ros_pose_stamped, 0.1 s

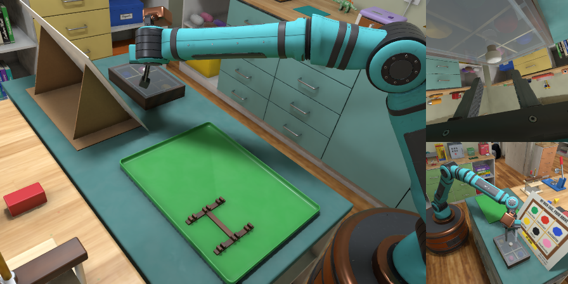R 876 -576 103, 4 -81 -58, 100 4 0, 45. Base. Camera 910 406 600, -22 -74 -63, -98 18 12
pose: {position: {x: 0.8761, y: -0.5757, z: 0.1033}, orientation: {x: 0.615, y: 0.642, z: -0.316, w: 0.332}}
gripper: {position: 0.0449}
base: {forward: 0.0000, left: 0.0000, turn_left: 0.000}

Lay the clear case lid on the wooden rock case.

pose: {position: {x: 0.8653, y: -0.5467, z: 0.1536}, orientation: {x: 0.616, y: 0.641, z: -0.316, w: 0.332}}
